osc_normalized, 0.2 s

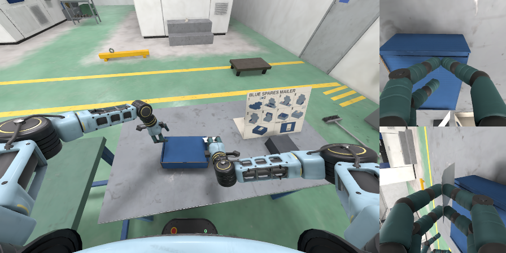R 477 -112 172, 87 3 -49, -49 -2 -87, 0, tips 19 -5 130, 19 6 130, -19 7 130, -19 -4 131. L 523 145 131, 0 -25 -97, 100 1 0, 0, tips 19 5 131, 19 -10 131, -19 -13 131, -19 58 131. Base. Head 0 50. Camera 132 0 702, 64 0 -77, 0 -100 0

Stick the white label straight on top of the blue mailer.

[-0.005, 0.345, 0.015, -0.006, 0.011, -0.029, 1.00, 0.000, 0.000, 0.000, 0.000, 0.000, 0.000, 0.000, 0.000, 0.000, 0.000, 0.000, 0.000, 0.000, 0.000, 0.000, 0.000, 0.000, 0.000, 1.00, 0.000, 0.000, 0.000, 0.000, 0.017, 0.000, 0.000, 0.017, 0.000, 0.000, 0.000, 0.000, 0.000, 0.000, 0.000, 0.000, 0.000]
